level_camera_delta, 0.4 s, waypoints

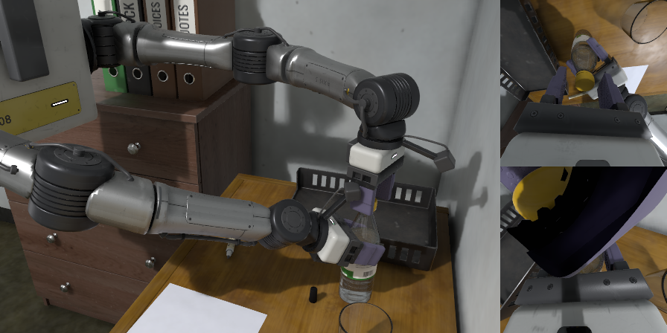R 203 481 629, 89 40 23, 25 0 -97, 57. L 202 383 628, -1 100 -1, -66 -1 -75, 53. Base. Camera 602, 0 46 89, 100 1 0

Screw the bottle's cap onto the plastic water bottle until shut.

R499500500500500501537 L500481501500503500500 B500500500
